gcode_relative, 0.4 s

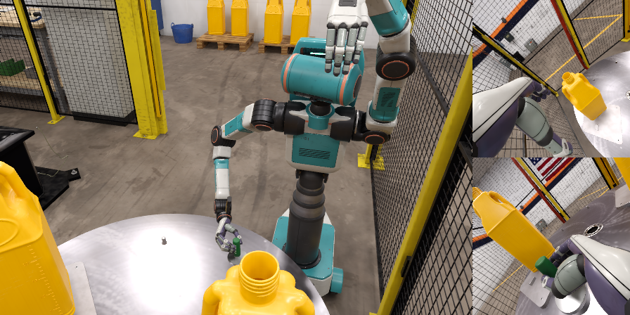R 323 -249 203, 49 86 -14, 87 -50 0, 21, tips 15 30 121, 20 67 122, 4 67 123, -12 66 119, -28 64 108. L 495 18 1014, 0 0 -100, -100 0 0, 93, tips 15 10 122, 21 -103 119, 4 -105 123, -13 -106 119, -28 -101 98. Camera 1258 18 1249, -81 -23 -55, -27 96 -1

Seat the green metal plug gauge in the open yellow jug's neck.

T1 G91 G1 X30.9 Y-7.5 Z80.8 A0.0 B-0.3 C-0.4 S6.6
T1 M100 (thumb) -2.0 -0.9 1.5
T2 G91 G1 X-0.3 Y0.5 Z0.0
